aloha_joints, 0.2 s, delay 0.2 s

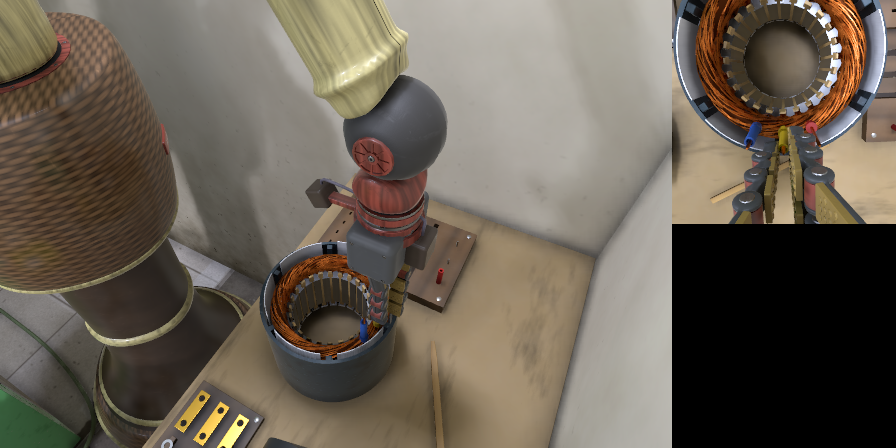R joints 47 30 42 74 1 33 0, 458 -443 181, 0 0 -100, 73 69 0, 8. Torso joints 391. Camera 335 -710 684, 16 63 -76, 95 -29 -4
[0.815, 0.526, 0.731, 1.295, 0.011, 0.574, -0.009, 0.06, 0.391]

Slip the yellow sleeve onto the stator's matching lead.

[0.815, 0.523, 0.732, 1.297, 0.011, 0.574, -0.009, 0.17, 0.391]
